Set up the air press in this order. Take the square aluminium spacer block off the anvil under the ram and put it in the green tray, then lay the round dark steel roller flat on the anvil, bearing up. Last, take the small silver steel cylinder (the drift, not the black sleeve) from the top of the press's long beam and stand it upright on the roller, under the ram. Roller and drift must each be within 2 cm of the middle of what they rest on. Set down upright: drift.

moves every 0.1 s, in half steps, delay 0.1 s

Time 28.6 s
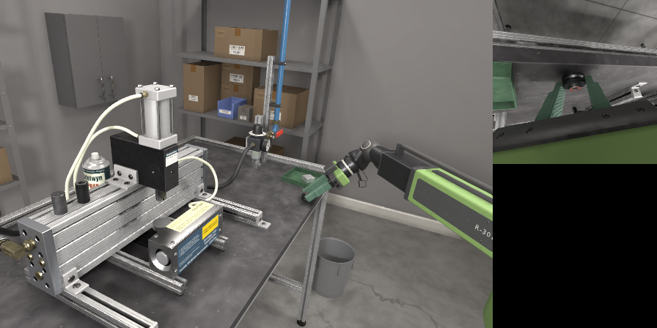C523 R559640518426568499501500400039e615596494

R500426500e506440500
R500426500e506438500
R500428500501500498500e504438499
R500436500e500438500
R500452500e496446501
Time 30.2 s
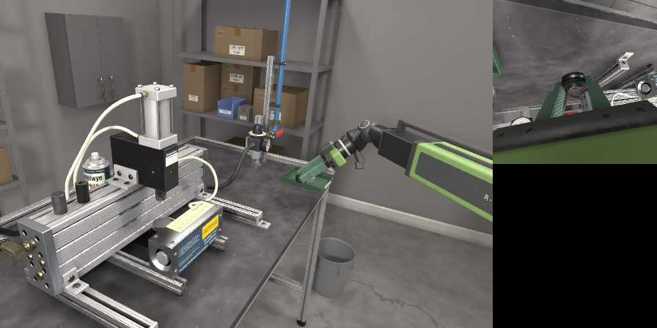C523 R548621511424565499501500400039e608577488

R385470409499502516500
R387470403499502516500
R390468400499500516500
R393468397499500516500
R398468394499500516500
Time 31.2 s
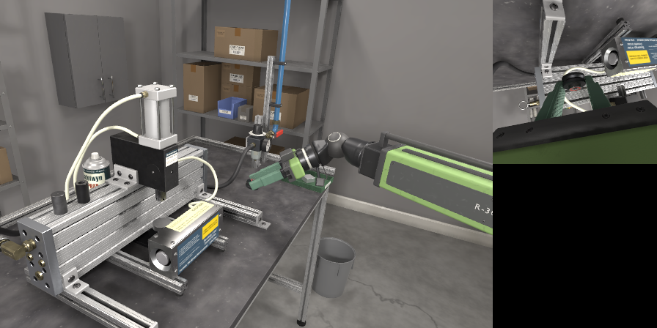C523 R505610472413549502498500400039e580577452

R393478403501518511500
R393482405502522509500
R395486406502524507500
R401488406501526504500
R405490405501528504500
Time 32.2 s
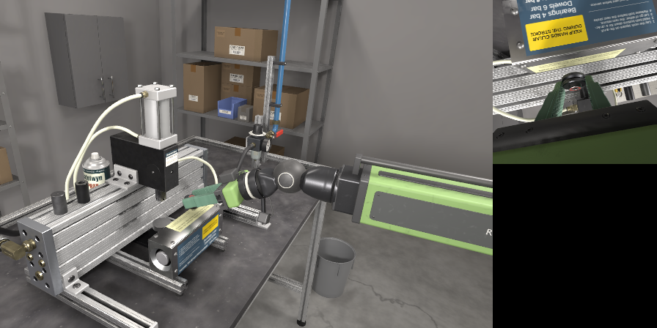C523 R467606435415543531465500406039e547577405

R437536515493516483500
R448538522491510483500
R454540522491504483500
R458540521491502481500
R463540518491500481500
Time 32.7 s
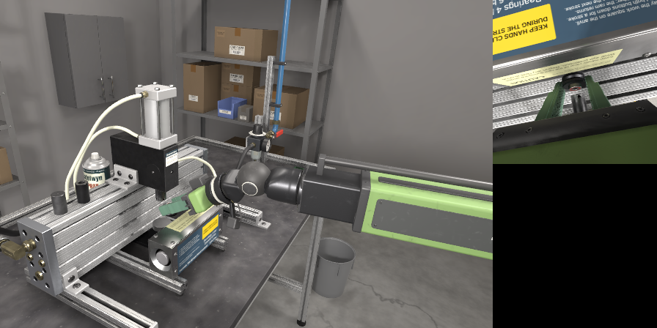C523 R454613437424553538455500410039e529577404

R473540515491500481500
R483538509491500483500
R490532505490500484500
R495526503493500488500
R498516501
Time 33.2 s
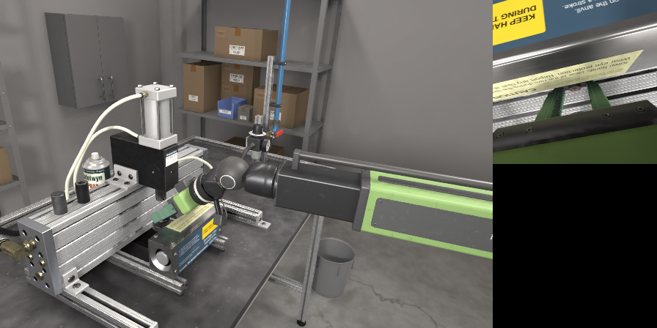C523 R449620439431564534455500411039e519577409

R498508501497500495500
hold
hold
hold
R500500500500500500522
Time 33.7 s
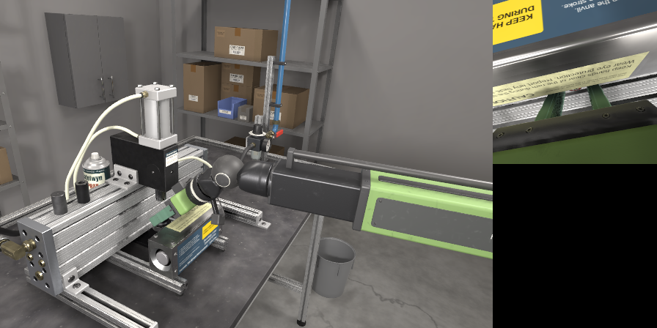C523 R448622440434567533455500411039e516577410

hold
hold
hold
R500496500501500502500
R502486501505500506500
R505472497509500513500
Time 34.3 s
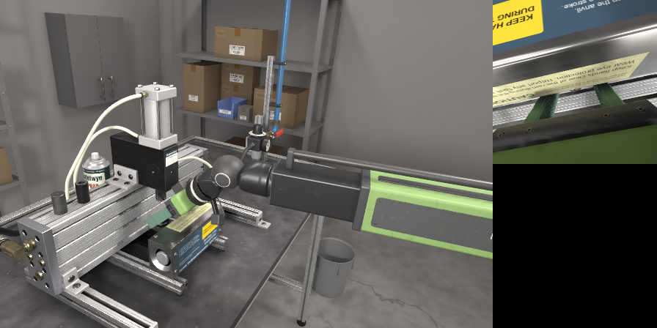C523 R448622440434567533455500411061e517577410

R513454491512500522500
R525440480515502527500
R543432467516502532500
R541432446514500529497
R524440421513500527500
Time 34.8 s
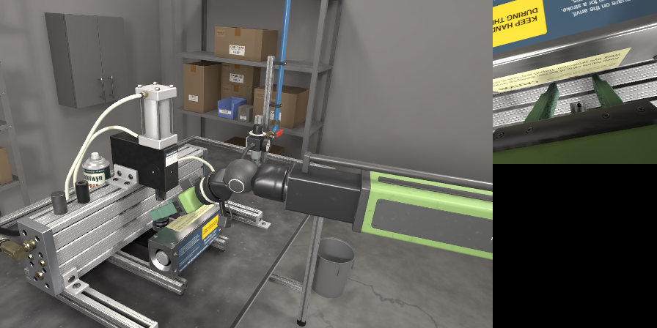C523 R452614437426555538455500411061e526577404

R492454402509500519496
R459472387507500512500
R433486384503500505496
R415496387
R406504395
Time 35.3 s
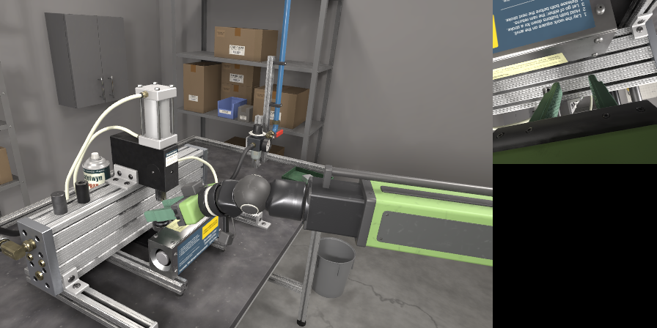C523 R450606419420543541454500411050e529577387

R399508405497498497500
R401512418497498495497
R406512430495498494500
R420512445497500495500
R439510459
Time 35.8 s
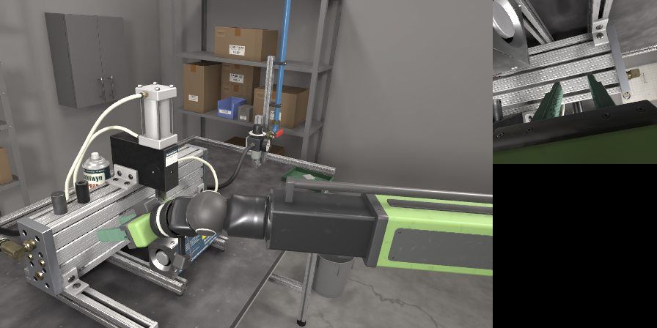C523 R431607400420545541455500411047e510577372

R460506473499500498500
R477504485
hold
hold
R500500500
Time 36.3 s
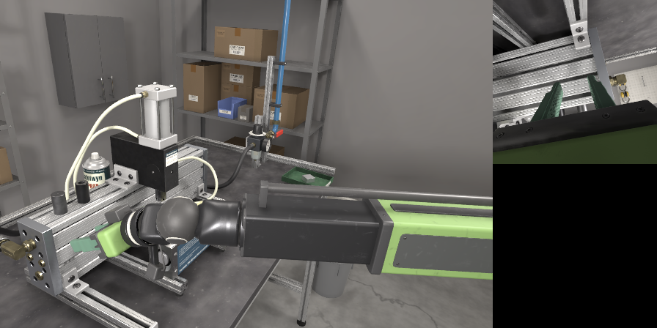C523 R423609395421547540454500411047e501577367

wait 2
R500496500
R500482500e502484501
R500464500e502466501
R500444500e502450501
R500434500e502442501
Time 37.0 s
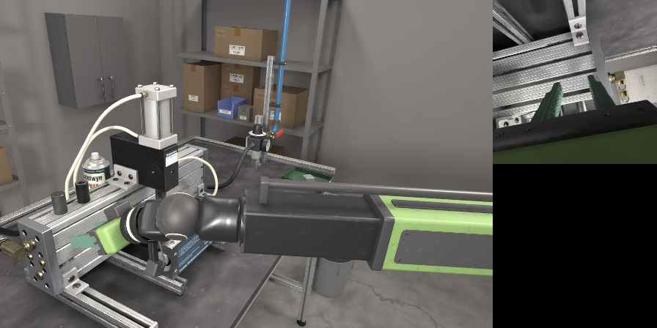C523 R423606395421547540455500411047e501575367

R500430500e504440499
R500436500e502438501
R500448500e499444502
hold
hold
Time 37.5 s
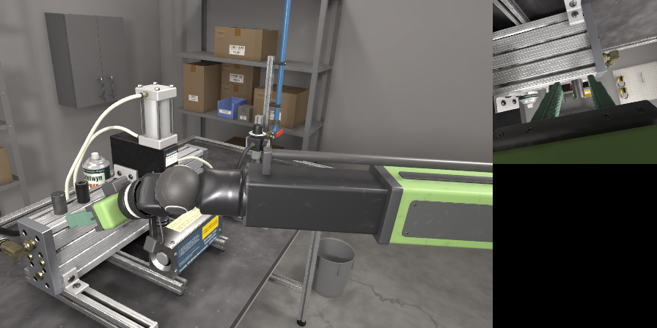C523 R423593395421546540455500411047e501563367

hold
hold
R488500507
R475502513
R460502521501498498500
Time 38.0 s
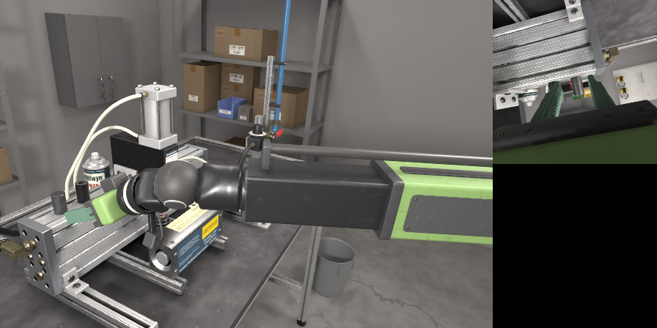C523 R422593395421547540455500411047e501561367

R450504527499498498500
R448504528
R448506526499500498500
R453506525499500498500
R458506523499500498500
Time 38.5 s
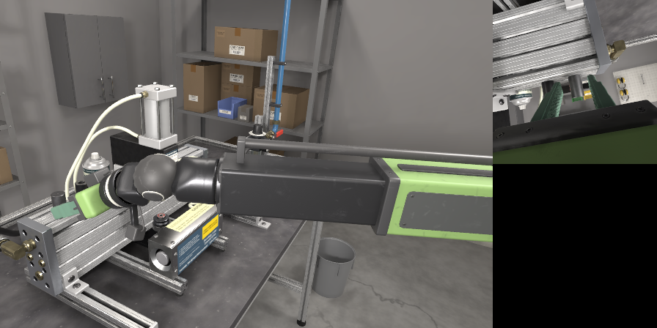C523 R413594400422548539455500411047e491561372

R463506520499500498500
R471506514499500498500
R481504509
hold
hold
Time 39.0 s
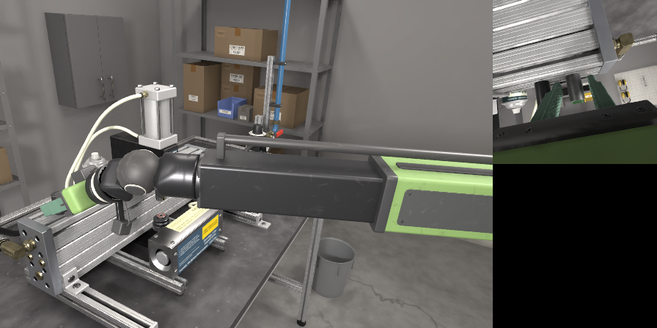C523 R406595403423550539455500411047e484561375

hold
hold
R500500500500500500467
hold
hold
hold
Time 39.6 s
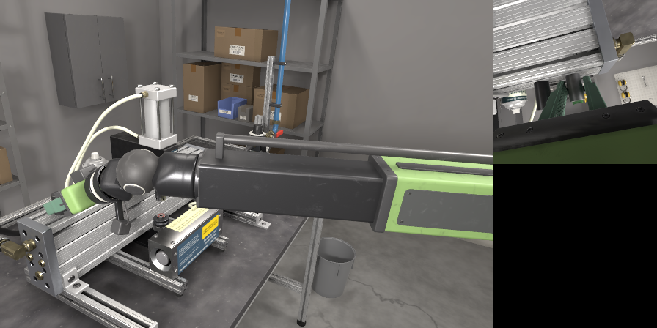C523 R406595403423550539455500411025e483561376

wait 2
R502496499501500502500
R507486496503500505500
R522480488504500507500
R547480475504500507500
R573486474
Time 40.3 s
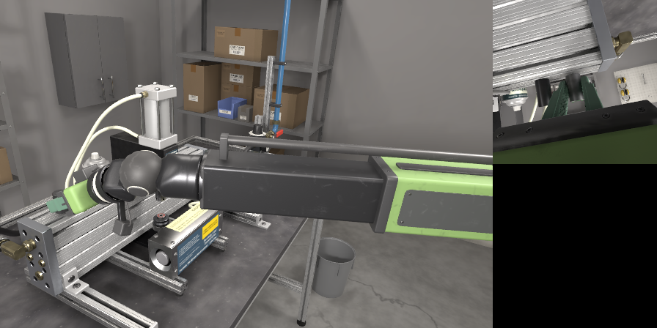C523 R408593402421547540455500411025e485561375

R593492484
R598500513
R593504547499500498500
R581508572
R573508584497502495500
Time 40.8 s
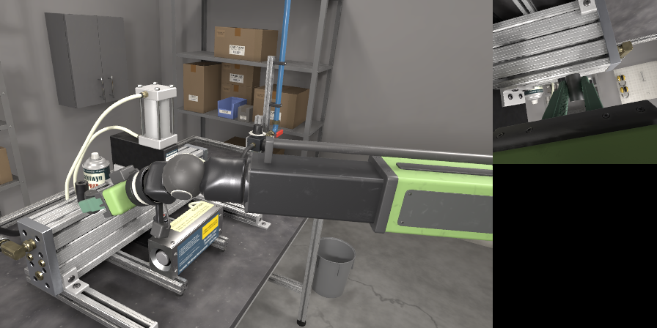C523 R425592403421546540455500411025e502561374

R566508585
R562508577
R555506567499500498500
R543504551499500498500
R530504534
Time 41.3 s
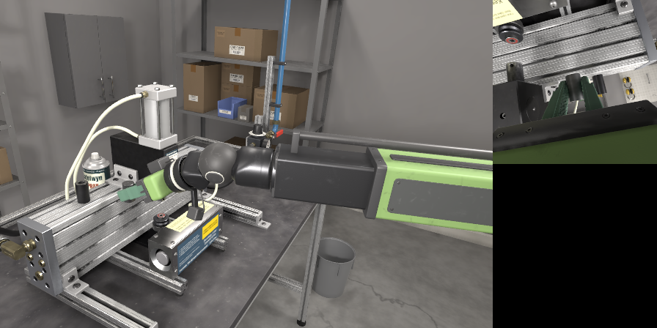C523 R438594419422548539455500411025e514561387

hold
hold
hold
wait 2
R500508500e501508498
R500524500e501524498
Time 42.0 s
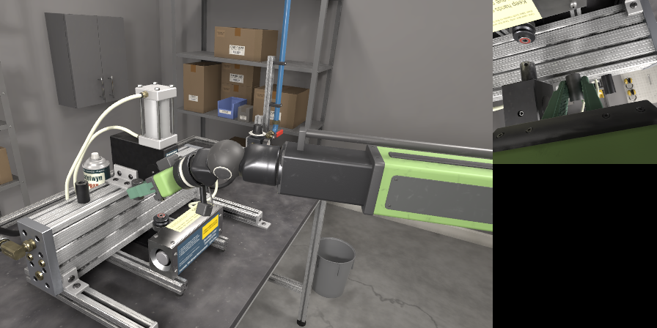C523 R440594422422549539455500411025e517561391

R500542500e500542500
R500560500e498554499
R502572501e496560501
R502572501e498562501
R502570501e498562501
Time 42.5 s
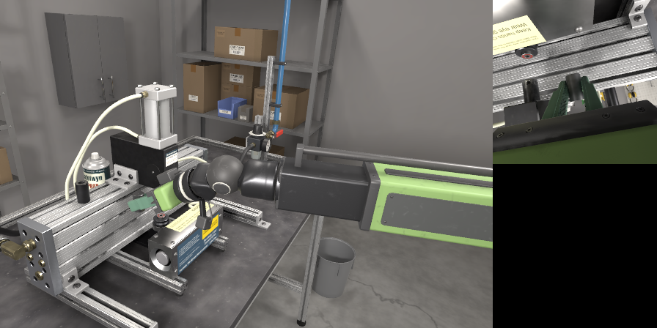C523 R441604422423550539455500411025e517569391

R501566498e498562499
R500556500e502562499
R500540500e503548497
R500522500
hold
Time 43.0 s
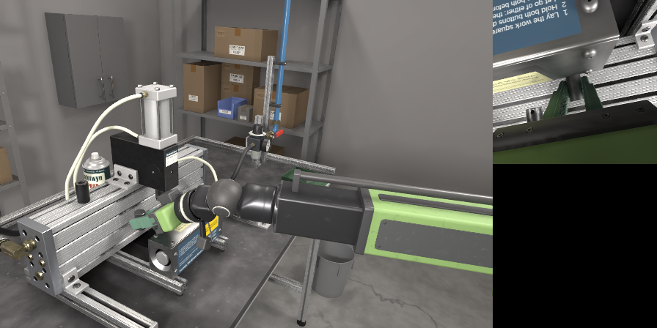C523 R441615422422549539455500411025e517581391

hold
hold
R505500512
R511500524
R518500539
R522500546
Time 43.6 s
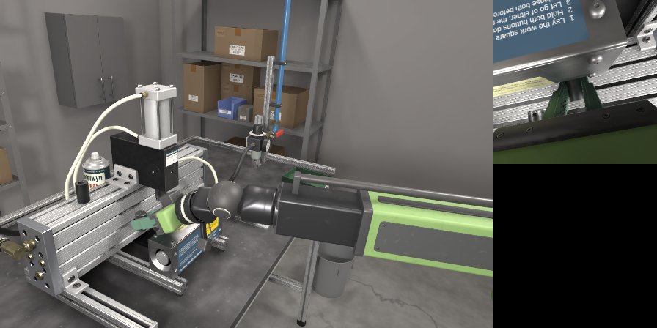C523 R441615423422549539455500411025e518582392

R521500548
R522500546
R520500544
R520500539
R519500535
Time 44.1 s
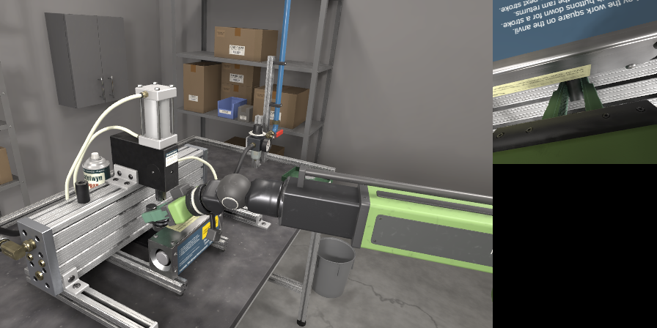C523 R445616432422549539455500411025e522582400

R517498532
R515498527
R512500522
R507502517501502498500
R505504510
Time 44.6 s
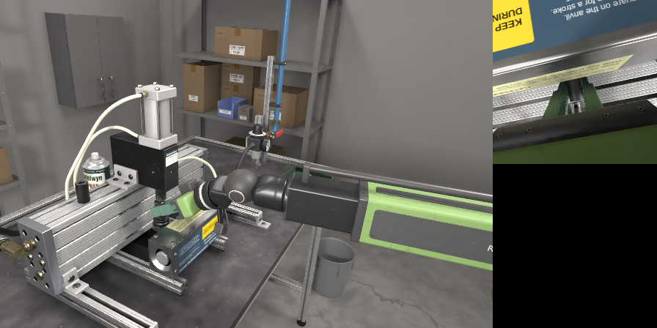C523 R448615439422549539455500411025e524582405

R501504502
hold
hold
hold
R500502500498500499525
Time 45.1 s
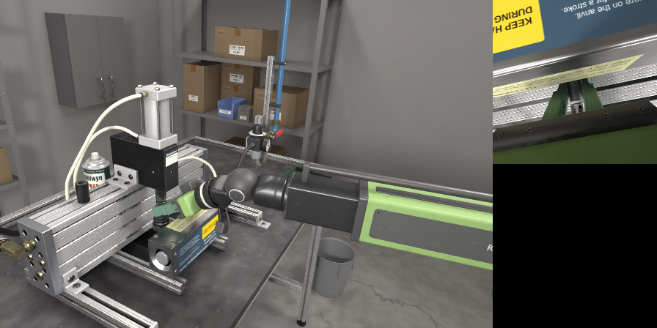C523 R449616440423550540454501411025e524582405

hold
hold
hold
R502498501502498501504
R509490497503498505500
